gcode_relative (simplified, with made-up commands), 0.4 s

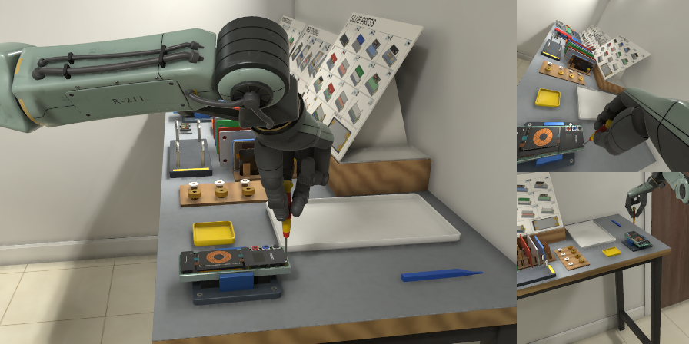R 619 -248 133, 9 9 -99, 84 52 12, 1, tips 22 45 148, 31 67 151, 8 63 149, -13 51 70. Base. Camera 245 -787 425, 49 80 -35, 85 -52 0

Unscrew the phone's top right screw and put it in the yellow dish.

G91 G1 X1.9 Y-2.0 Z0.9 A-0.1 B-0.3 C21.8 S0.0
